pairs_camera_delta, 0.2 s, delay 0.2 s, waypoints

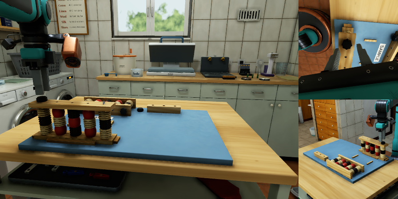R -327 -32 578, -1 96 26, -18 -26 95, 44. Camera 1180, 0 -96 -26

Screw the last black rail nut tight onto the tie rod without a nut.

position x=+27 y=-18 z=+23 rotation rx=+0.0 ry=-9.6 rz=-2.7
